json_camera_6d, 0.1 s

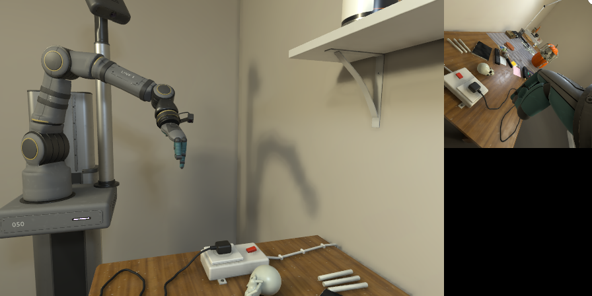R -108 44 721, 7 99 8, 37 4 -93, 0, tips 18 37 68, 14 41 105, 5 37 62. Camera 390, 1 -99 -11
{"arm": {"position": [-0.108, 0.044, 0.721], "rotation": [0.927, -0.097, 0.363, 0.369, 0.045, -0.929], "gripper": 0.000, "thumb": [0.018, 0.037, 0.068], "index": [0.014, 0.041, 0.105], "middle": [0.005, 0.037, 0.062]}}

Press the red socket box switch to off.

{"arm": {"position": [-0.053, 0.084, 0.724], "rotation": [0.901, -0.148, 0.408, 0.413, 0.004, -0.911], "gripper": 0.000, "thumb": [0.018, 0.037, 0.068], "index": [0.014, 0.040, 0.105], "middle": [0.005, 0.037, 0.062]}}
